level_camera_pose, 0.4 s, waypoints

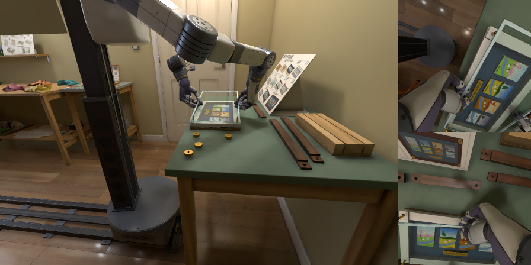R 172 215 822, -66 55 51, 44 83 -33, 0, tips 14 42 123, 23 54 125, 6 55 126, -10 43 56, -22 41 51. L -4 218 859, 70 47 -54, 38 -88 -28, 0, tips 14 -38 123, 25 -49 125, 6 -51 124, -10 -43 56, -22 -41 51. Base. Camera 1078, -1 40 92, 100 3 0
R543554456434555551544583467000t500500500i500500500m500500500r500500500l500500500 L499554465570547446538412472000t500500500i500500500m500500500r500500500l500500500 B500500500

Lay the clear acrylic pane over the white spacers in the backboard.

R543555456435559547544580460000t508533482i494476486m498471477l501500501 L499556465569546444539412475000t509461478i493516492m498522484r500501501l501501501
